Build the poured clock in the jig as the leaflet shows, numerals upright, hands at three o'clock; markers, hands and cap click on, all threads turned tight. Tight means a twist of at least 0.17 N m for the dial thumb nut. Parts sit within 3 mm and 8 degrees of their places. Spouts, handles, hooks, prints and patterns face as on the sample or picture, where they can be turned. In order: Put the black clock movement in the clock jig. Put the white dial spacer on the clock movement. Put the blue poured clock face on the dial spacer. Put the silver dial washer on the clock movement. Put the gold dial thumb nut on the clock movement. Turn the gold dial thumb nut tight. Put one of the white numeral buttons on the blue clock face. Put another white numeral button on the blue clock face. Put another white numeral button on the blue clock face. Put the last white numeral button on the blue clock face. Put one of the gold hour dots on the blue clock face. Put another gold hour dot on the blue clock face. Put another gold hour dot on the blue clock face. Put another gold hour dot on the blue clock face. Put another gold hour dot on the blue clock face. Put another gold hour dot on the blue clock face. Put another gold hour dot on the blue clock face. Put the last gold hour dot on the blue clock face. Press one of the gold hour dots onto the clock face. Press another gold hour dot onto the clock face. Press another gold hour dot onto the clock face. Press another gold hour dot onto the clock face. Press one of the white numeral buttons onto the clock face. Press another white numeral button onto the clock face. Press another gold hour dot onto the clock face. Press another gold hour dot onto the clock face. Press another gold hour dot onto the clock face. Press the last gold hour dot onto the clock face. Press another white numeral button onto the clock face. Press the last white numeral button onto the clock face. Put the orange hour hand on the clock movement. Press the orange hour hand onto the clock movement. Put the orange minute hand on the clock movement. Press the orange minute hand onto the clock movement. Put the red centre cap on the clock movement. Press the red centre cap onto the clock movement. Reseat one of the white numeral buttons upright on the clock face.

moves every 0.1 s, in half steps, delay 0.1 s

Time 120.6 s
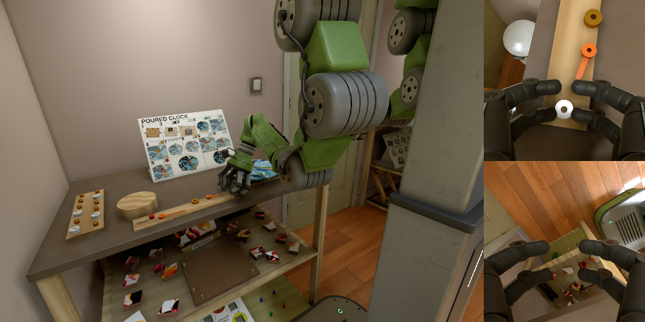C520 R627574501500600500501500400030t518477631i518523631m482523631r482477631e620531427 L484592415458585468439500580009t518514629i518489628m482484629r482516629e533549362

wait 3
L499498496
L499486496
L500474498t500499500i500502500m500505499r500495499
L502466498t500498500i500503500m500504499r500496499
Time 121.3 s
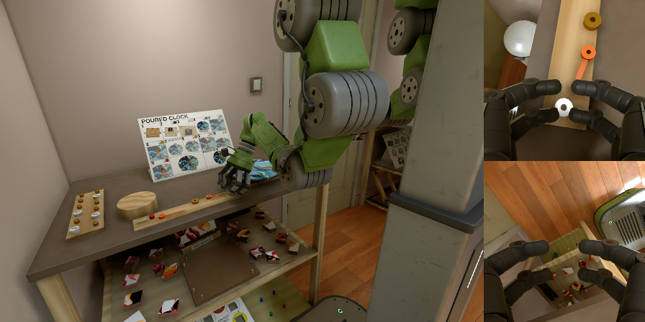C520 R627574501500600500501500400030t518477631i518523631m482523631r482477631e620531427 L484590415458585468440500580009t518514629i518489628m482487628r482513628e533549362

L502472498t500497499i500504499m500504499r500496499
Lt500501501i500498502m500498502r500502502
Lt500501502i500495503m500497503
hold
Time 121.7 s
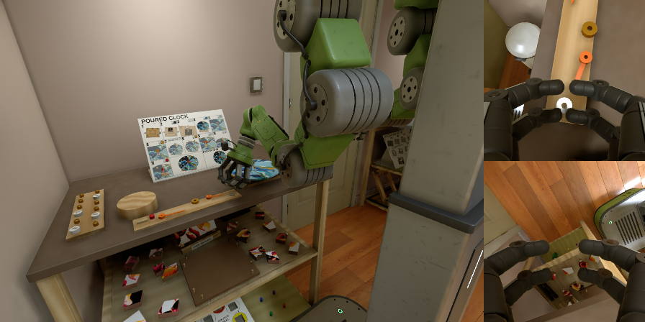C520 R627574501500600500501500400030t518477631i518523631m482523631r482477631e620531427 L484585415458585468440500580006t518513629i518491629m482490629r482510629e533547363

hold
L495488497t500505500i500493500m500494500r500506500
L493482495t500509500i500490500m500490500r500510501
Lt500509501
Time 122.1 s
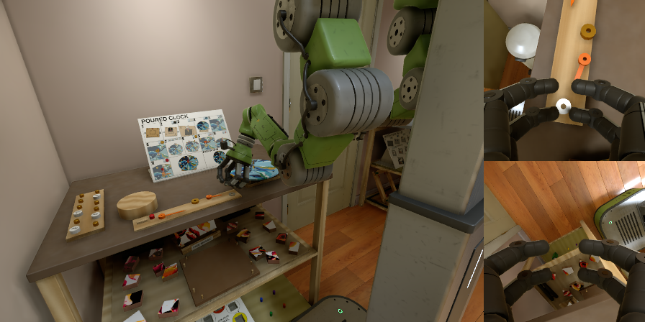C520 R627574501500600500501500400030t518477631i518523631m482523631r482477631e620531427 L484584415458585468439500580015t518516630i518485631m482485630r482515630e533546363

L499504496t500505500
Lm500497500r500503500
hold
hold
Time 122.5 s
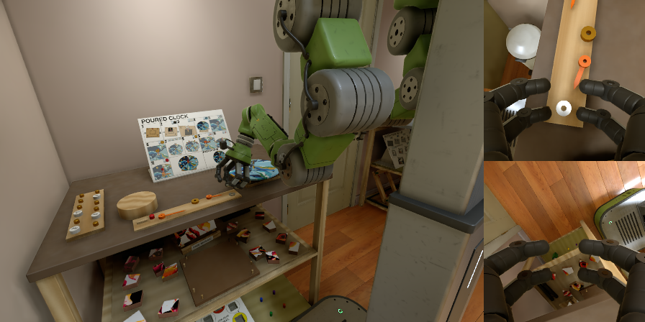C520 R627574501500600500501500400030t518477631i518523631m482523631r482477631e620531427 L483584414458585468439500580030t518523630i518477631m482477631r482523631e533546363

hold
L500512498
L500522498
L502526498
L502524498
